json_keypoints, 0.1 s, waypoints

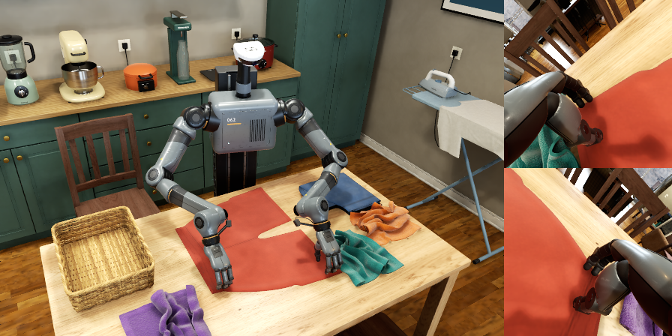R 639 -198 774, 0 -1 -100, 97 25 0, 52, tips 17 13 124, 27 81 124, 6 81 124, -16 81 121. L 657 188 780, 1 0 -100, -97 -25 -1, 52, tips 17 -13 124, 27 -81 125, 6 -81 125, -16 -81 121. Base. Camera 1710 -383 1915, -82 22 -53, 23 97 3
{"right": {"points": [639.5, -196.8, 893.9, 604.6, -206.9, 774.0, 674.0, -188.9, 773.7], "thumb": [16.7, 12.6, 123.5], "index": [26.6, 80.5, 124.4], "middle": [5.6, 81.0, 124.3], "ring": [-15.7, 81.4, 121.2]}, "left": {"points": [656.2, 187.3, 899.6, 622.2, 178.8, 779.4, 691.7, 196.4, 779.9], "thumb": [16.9, -12.6, 123.5], "index": [26.6, -80.6, 124.9], "middle": [5.6, -81.0, 124.5], "ring": [-15.7, -81.2, 121.1]}, "base": [0.0, 0.0, 0.000]}

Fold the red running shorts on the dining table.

{"right": {"points": [639.4, -196.7, 887.9, 604.4, -206.6, 768.0, 674.1, -189.2, 767.8], "thumb": [16.9, 12.8, 123.5], "index": [26.4, 80.6, 124.4], "middle": [5.6, 80.7, 124.1], "ring": [-15.6, 81.3, 121.2]}, "left": {"points": [656.2, 187.3, 893.6, 622.1, 178.7, 773.4, 691.7, 196.5, 773.9], "thumb": [17.0, -12.8, 123.5], "index": [26.4, -80.8, 124.9], "middle": [5.6, -80.7, 124.7], "ring": [-16.2, -81.9, 121.1]}, "base": [0.0, 0.0, -0.001]}
